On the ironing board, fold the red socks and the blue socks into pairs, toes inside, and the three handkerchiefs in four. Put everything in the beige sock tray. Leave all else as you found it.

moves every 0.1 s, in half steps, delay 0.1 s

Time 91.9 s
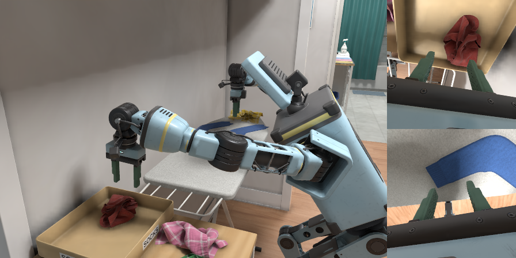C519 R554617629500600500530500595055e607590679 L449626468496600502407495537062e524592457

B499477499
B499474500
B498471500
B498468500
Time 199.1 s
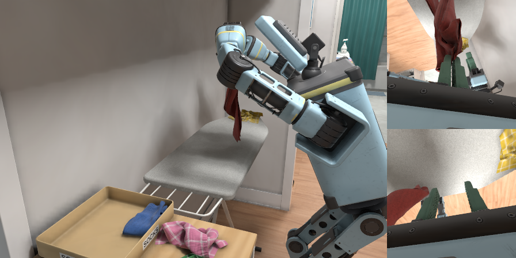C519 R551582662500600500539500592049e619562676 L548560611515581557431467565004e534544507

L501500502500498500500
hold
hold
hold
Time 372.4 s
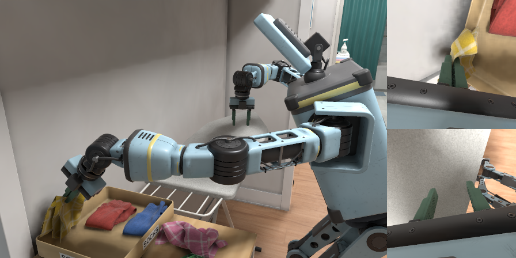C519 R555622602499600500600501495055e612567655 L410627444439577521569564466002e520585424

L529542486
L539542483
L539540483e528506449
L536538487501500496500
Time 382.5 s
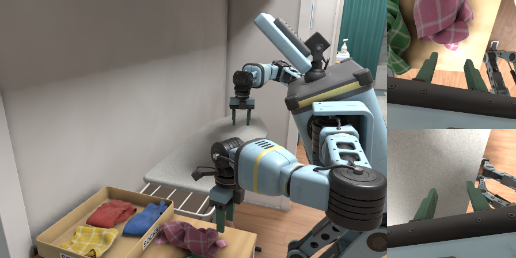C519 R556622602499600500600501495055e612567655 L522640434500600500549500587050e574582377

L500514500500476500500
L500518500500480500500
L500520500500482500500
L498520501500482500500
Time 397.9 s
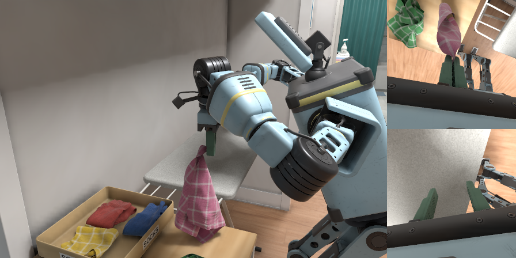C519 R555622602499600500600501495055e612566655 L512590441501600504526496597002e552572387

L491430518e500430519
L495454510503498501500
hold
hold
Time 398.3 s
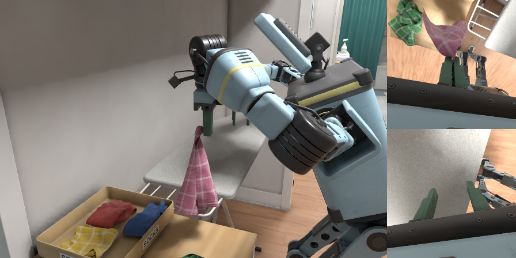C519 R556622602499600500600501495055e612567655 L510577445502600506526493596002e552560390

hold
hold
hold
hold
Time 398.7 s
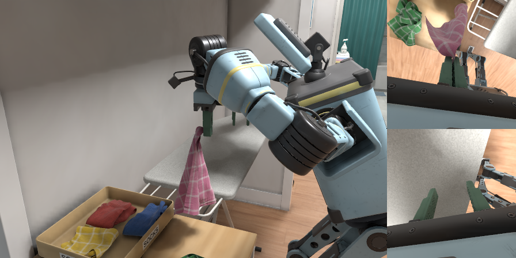C519 R556622602499600500600501495055e612567655 L510577445502600507525493596002e552561390

L494468514502500499500e494472514
L486436530504502499500e487444531
L484432536504502501500e486442536
L485446538506500500500
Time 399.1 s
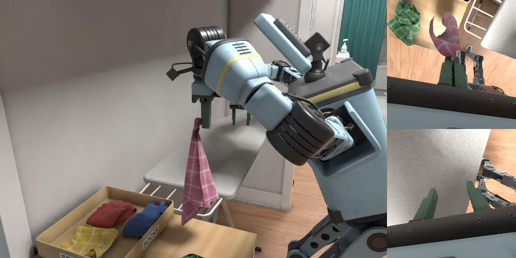C519 R556622601499600500600501495055e612567655 L508570448503600508526491596002e550555393

L488454548508500498500
L490458560510500497500
L491464570510500497500
L493472576508500498500
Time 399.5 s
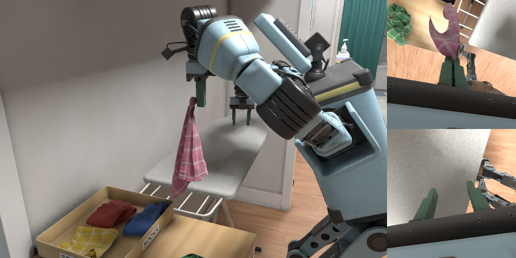C519 R556622602499600500600501495055e612567655 L506561457504599513526487596002e546546402

L496482575508500498500
L497488570508500498500
L499494561506500498500
L499498557504500499500
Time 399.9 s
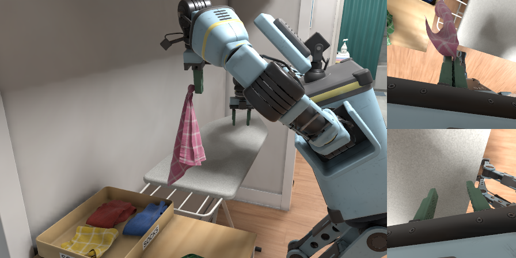C519 R556622602499600500600501495055e612567655 L504555473506598518526481595002e541540412

L500500552504500501500
L501500548504500499500
L501500544
L503500541502500499500
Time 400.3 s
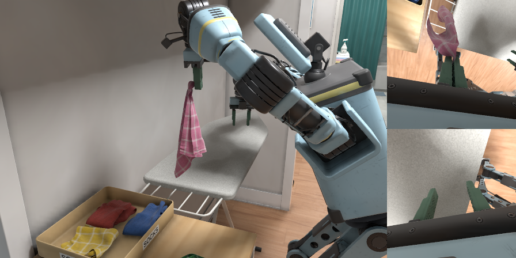C519 R556622602499600500600501495055e612567655 L504554487507597521525478594002e538538419

L501500537504500501500e498486520
L502500533e497488518
L503498530e494492521
L501500531502500499500
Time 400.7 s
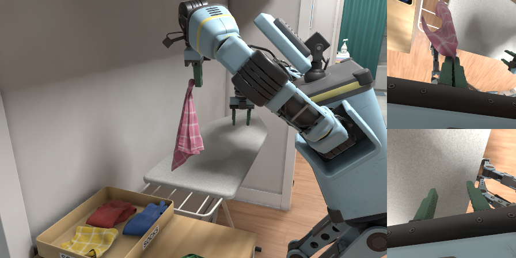C519 R556622602499600500600501495055e612567655 L505554495507597523525476594002e537536424

L503502529
L503500524502500499500
L503500524e486506517
L503500522502500499500e485510517
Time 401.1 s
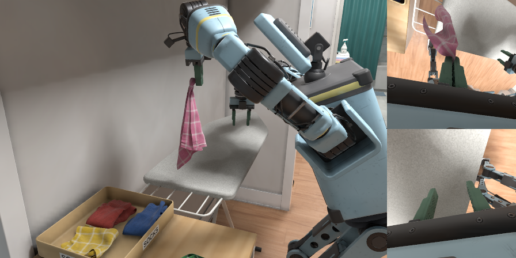C519 R556622602499600500600501495055e612567655 L505554501507597524525475593002e535535428

L500502513
hold
hold
hold
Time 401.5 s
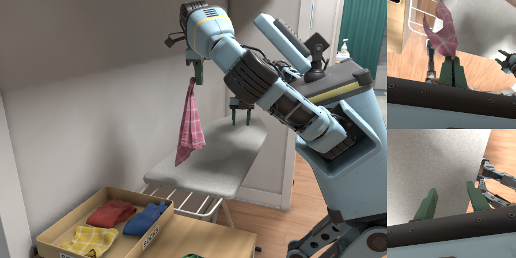C519 R555622602499600500600501495055e612567655 L505555505508597525525474593002e533536430

hold
hold
hold
hold
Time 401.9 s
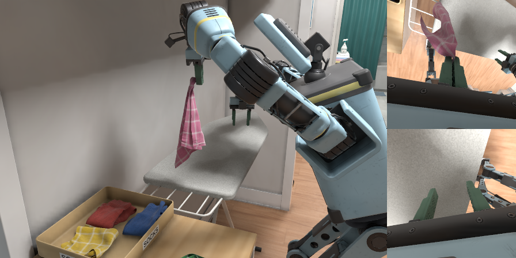C519 R556622602499600500600501495055e612567655 L506555504508597525525474593002e533536430

hold
hold
hold
hold
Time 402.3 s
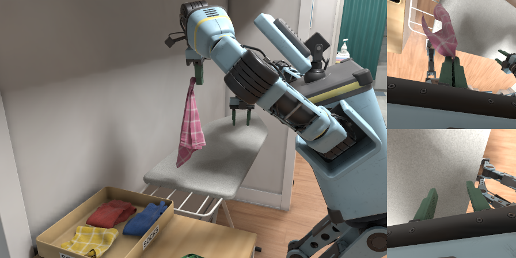C519 R556622602499600500600501495055e612567655 L506555504508597525525474593002e533536430

hold
hold
hold
hold
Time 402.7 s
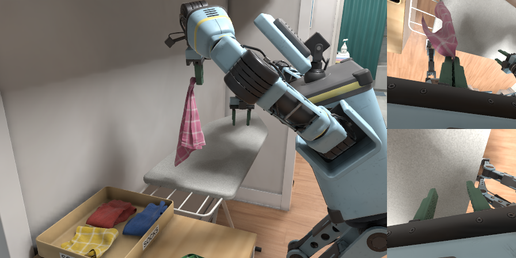C519 R556622602499600500600501495055e612567655 L506555504508597525525474593002e533536430

hold
hold
hold
hold
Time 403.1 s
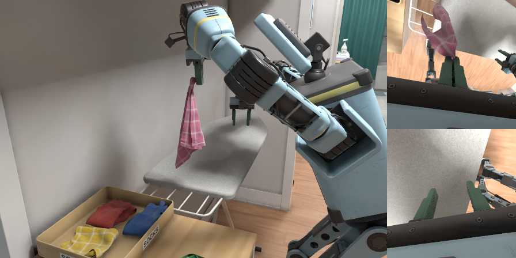C519 R556622602499600500600501495055e612567655 L506555504508597525525474593002e533536430

hold
hold
hold
hold
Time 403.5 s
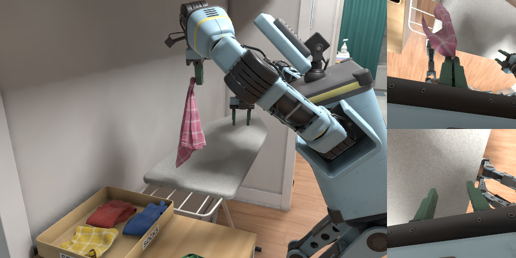C519 R556622602499600500600501495055e612567655 L506555504508597525525474593002e533536430

hold
hold
hold
hold
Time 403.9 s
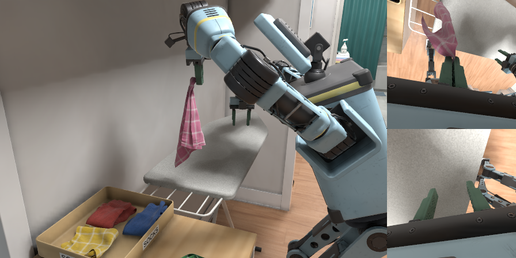C519 R556622602499600500600501495055e612567655 L506555504508597525525474593002e533536430

hold
hold
hold
hold
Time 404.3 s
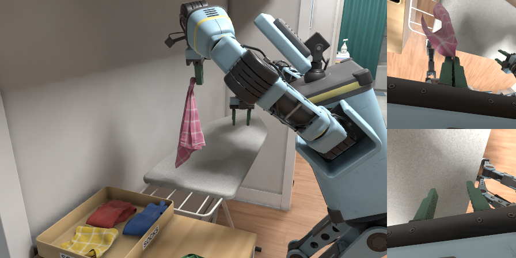C519 R556622602499600500600501495055e612567655 L506555504508597525525474593002e533536430

hold
hold
hold
hold
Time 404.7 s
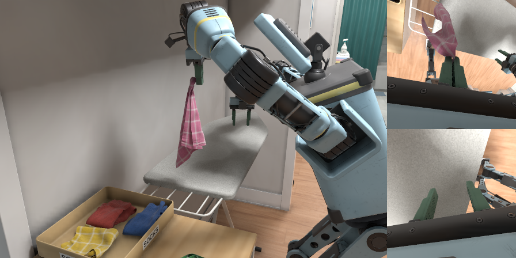C519 R556622602499600500600501495055e612567655 L506555504508597525525474593002e533536430

hold
hold
L501500504501504502500
L500502506501508502500
L500504506499508503500
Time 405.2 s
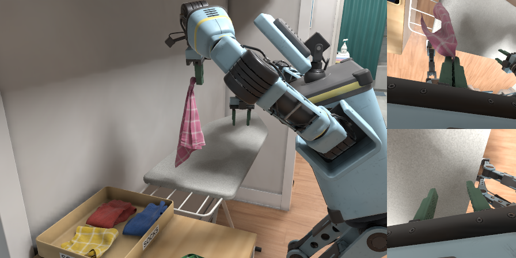C519 R556622602499600500600501495055e612567655 L506555505507597525527474593002e533536430

L500504506499508504500
L500502506501510504500
L498502507501510504500
L498504507501510504500
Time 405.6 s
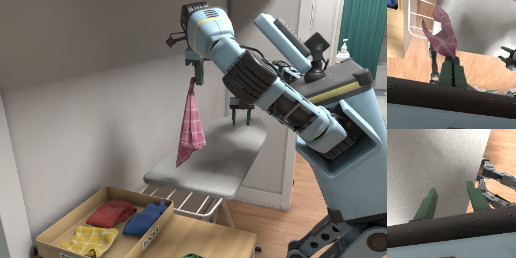C519 R556622602499600500600501495055e612567655 L506555506507597524534475590002e532537431

L501504508501510502500
L501504508501510502500
L501502508501512504500
L501504508501512504500
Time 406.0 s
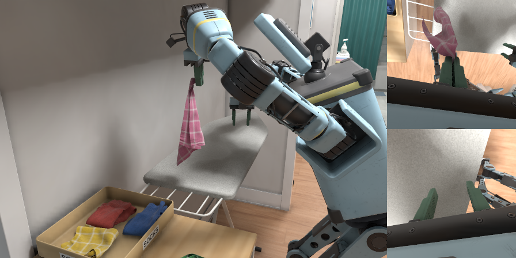C519 R556622602499600500600501495055e612567655 L505556508507597524542475587002e532537432

L499504509499512504500
L499504509500512506500
L499504511502512506500
L499504511501514504500
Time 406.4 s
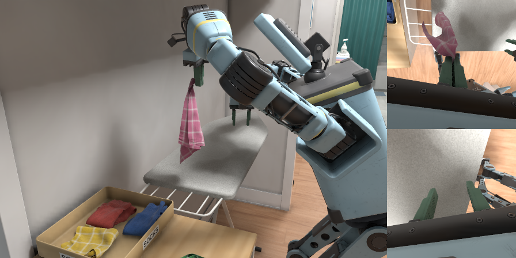C519 R556622602499600500600501495055e612567655 L505557510505597524551477583002e531538434

L499506511501514504500
L499506511502514506500
L499506511500516506500
L500506513500518506500
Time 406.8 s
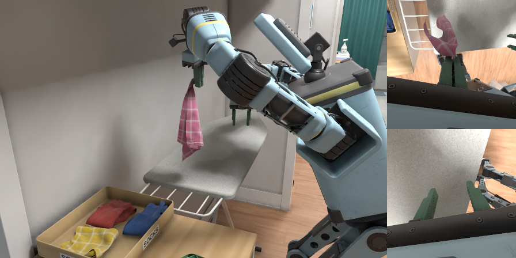C519 R556622602499600500600501495055e612567655 L505558512504597525560478577002e530538435

L500506513500518506500e498498507
L500506513502518506500e500496506
L499506515502518506500
L499508515500518506500
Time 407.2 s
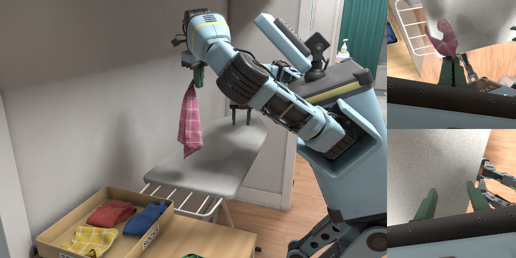C519 R556622602499600500600501495055e612567655 L505559515503597524570480569002e529538437

L499506515501520508500
L499508515502522508500
L499506517502522508500
L499506517501522508500
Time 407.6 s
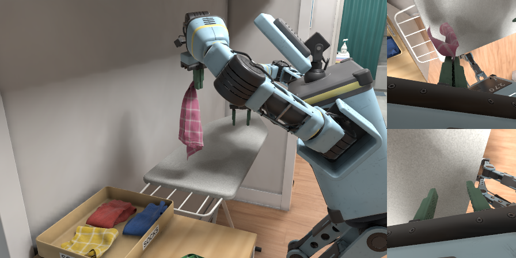C519 R556622602499600500600501495055e612567655 L505561519502597525582484555002e528540439

L497508518501524508500
L498510520501524508500
L498510520501524508500
L498508520501526510500
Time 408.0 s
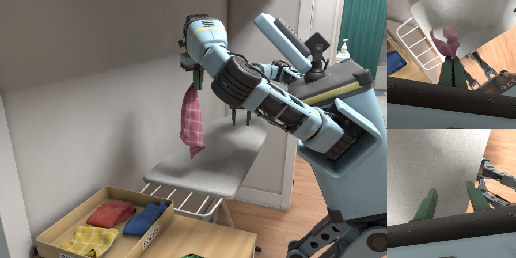C519 R556622602499600500600501495055e612567655 L504563523500597525591490539002e526541442

L498508520503526510500
L498510521503528510500e495502512
L498510521501526508500
L500506513500516506500
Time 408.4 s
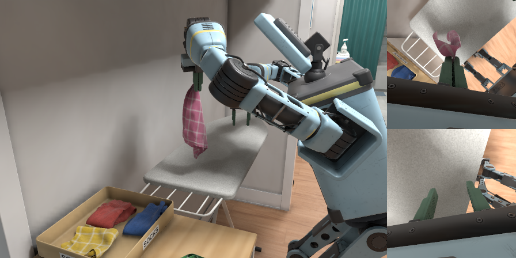C519 R556622602499600500600501495055e612567655 L504565528499596527598496519002e525542444

hold
hold
hold
hold
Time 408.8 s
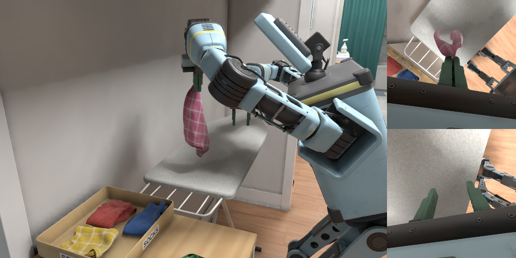C519 R556622602499600500600501495055e612567655 L504566529498596527599498515002e525543446

hold
L499504511501514504500
L498510521502526508500
L498512526499530511500
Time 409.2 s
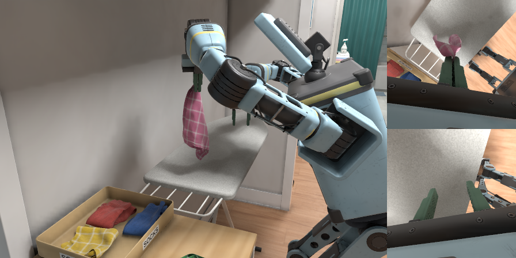C519 R556622602499600500600501495055e612567655 L504566530498596528600499508002e524543446

L498512526497530511500
L497510524497532511500
L497510524498532513500
L495510525498532513500e500500519
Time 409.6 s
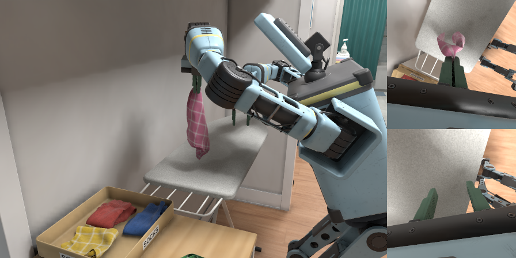C519 R556622602499600500600501495055e612567655 L503569536497596527598508484002e523545451

L495510525498532513500
L498508526500534513500
L496510527498534513500
L495510525498534513500
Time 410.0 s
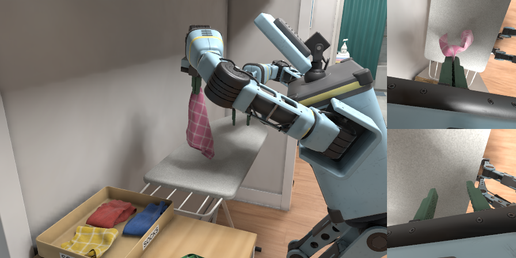C519 R556622602499600500600501495055e612567655 L502571541494596527590517459002e522546456

L495508525498534513500
L496510527498534513500
L494510527498534513500
L495510529499534515500e500502521
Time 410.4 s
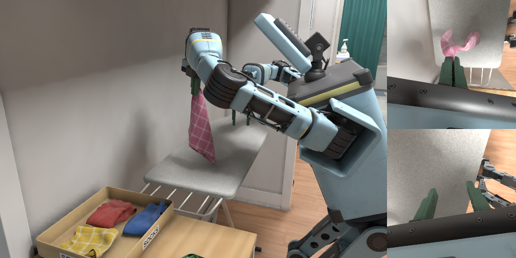C519 R556622602499600500600501495055e612567655 L501573547492596527574524437002e521547461

L496512528499536515500e502500518
L496512527498536513500
L494514527498534513500
L495514529498534513500
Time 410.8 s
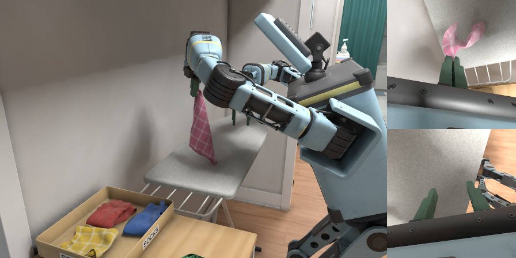C519 R556622602499600500600501495055e612567655 L500576553489595528551529419002e521548466

L497514530498536513500
L496514528499536515500
L496518528499534515500
L495518529498534513500
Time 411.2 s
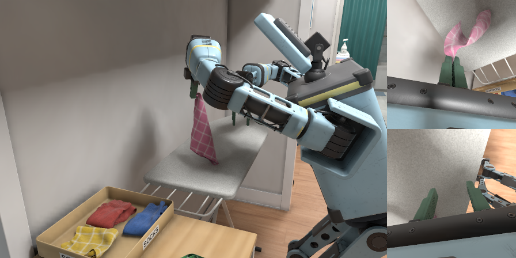C519 R556622602499600500600501495055e612567655 L499579560487595530524532408002e521551471

L495520531498534513500
L495522531498534513500e502506520
L498526532496534514500
L498534534496532514500
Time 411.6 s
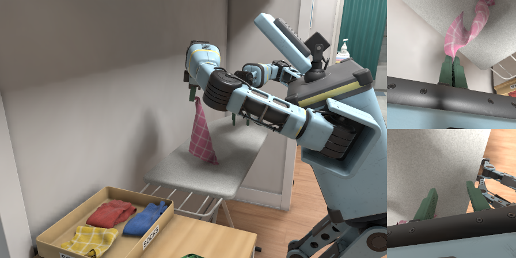C519 R555622602499600500600501495055e612567655 L498584566486594531496531405002e521554476

L499548536493532513500
L496552528493530511500
L499554517492524509500
L505552496492514502500
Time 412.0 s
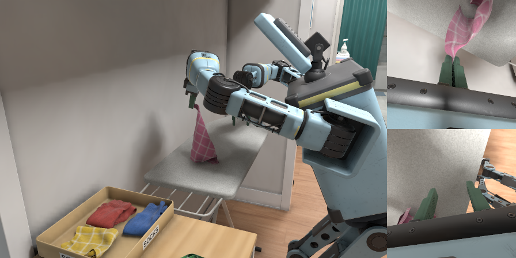C519 R556622602499600500600501495055e612567655 L498594573485594530472525407002e521558482

L512548479493506498500
L516546465494500495500e486512471
L520542462494500495500
L515526474
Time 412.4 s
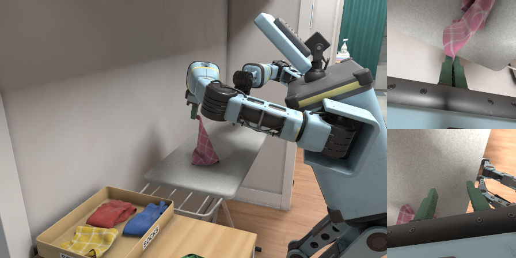C519 R555622602499600500600501495055e612567655 L501605568487596526468521408002e519563479

hold
hold
hold
hold
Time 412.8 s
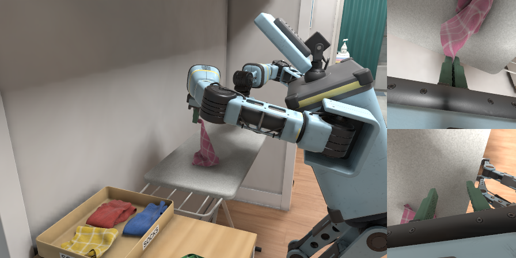C519 R556622602499600500600501495055e612567655 L502607566488596525468520408002e518564476

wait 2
L508518481496498499500
L517536461493498498500
L518542457493500498500
L517540461495500497500
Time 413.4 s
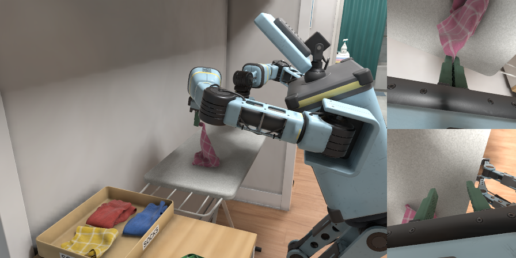C519 R556622602499600500600501495055e612567655 L504611562488597523469518407002e517565473

L518538465495500497500
L517536467495500497500
L516536470494500495500
L516534470494500495500
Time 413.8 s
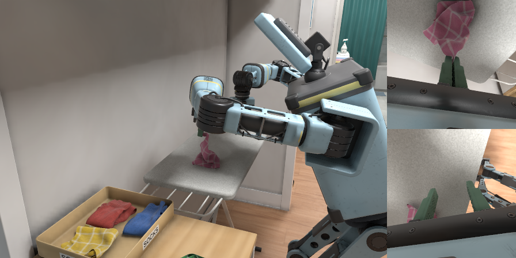C519 R556622602499600500600501495055e612567655 L507618555489598519469515406002e515569466

L516532470495500497500e497506478
L516530470495500497500
L514528472495500497500
L514528472495500497500
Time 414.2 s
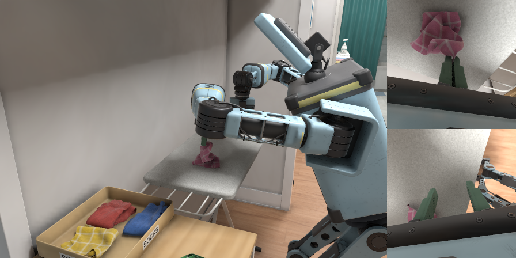C519 R556622602499600500600501495055e612567655 L511626548492598516469513406002e514571462

L514526472495502497500
L513524475496500499500
L511524475496500499500
L513522475495500497500
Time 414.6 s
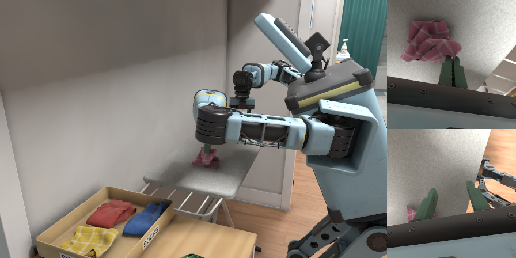C519 R556622602499600500600501495055e612567655 L514632541493599512469509405002e514574458

L511520475495500497500
L512518477497500497500
L512516477497500497500
L512516477496500499500
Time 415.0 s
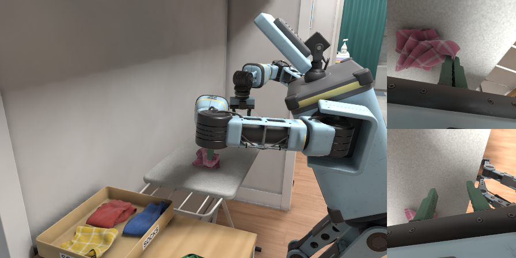C519 R556622602499600500600501495055e612567655 L517637536495599509470507405002e514576454

L510516480496500499500
L511516482497500497500
L508514481497500497500e501500489
L508512481
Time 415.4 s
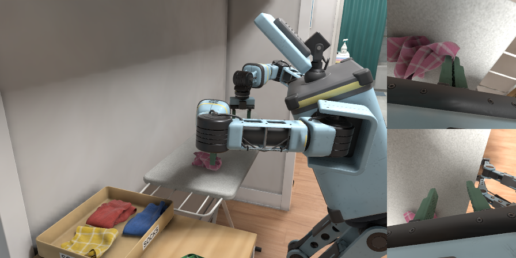C519 R556622602499600500600501495055e612567655 L519640531497600506470505405002e514578451

L509512482496500499500
L509512482
L510512484497500499500
L508510485497500499500
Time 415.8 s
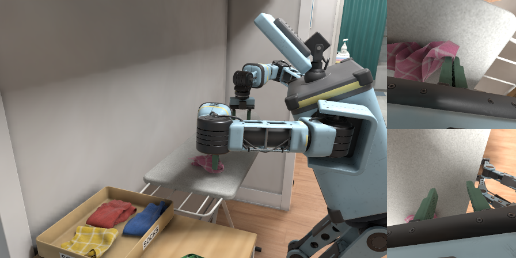C519 R556622602499600500600501495055e612567655 L521643527497600504470503405002e514578449

L507510483497500499500
L508510485497500499500
L508510485497500497500
L508508485
